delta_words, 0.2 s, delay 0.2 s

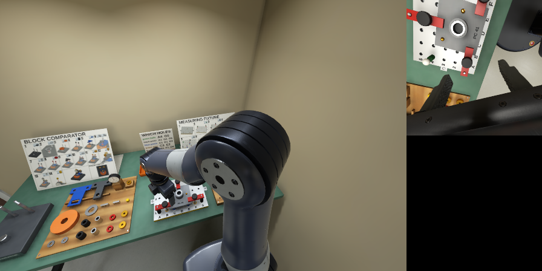R -158 555 299, 0 100 1, 73 1 -68, 80. Base. Camera 706, 0 61 79, 100 0 0

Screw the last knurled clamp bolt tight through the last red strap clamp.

R right 30 up 34 near 11 ccw 47 tipright 1 B500500500
